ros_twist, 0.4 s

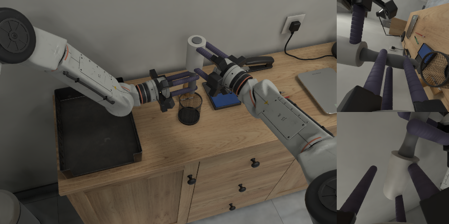R 810 51 302, 34 94 0, -47 17 -87, 74. L 806 50 187, 77 -64 0, -29 -36 -89, 42. Camera 169 -197 884, 54 29 -79, 48 -87 2

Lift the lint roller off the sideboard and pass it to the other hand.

right_twist: {linear: {x: 0.002, y: 0.001, z: 0.000}, angular: {x: 0.00, y: 0.00, z: 0.01}}
right_gripper: {position: 0.068}
left_twist: {linear: {x: 0.000, y: 0.000, z: 0.000}, angular: {x: 0.00, y: 0.01, z: 0.00}}
left_gripper: {position: 0.080}
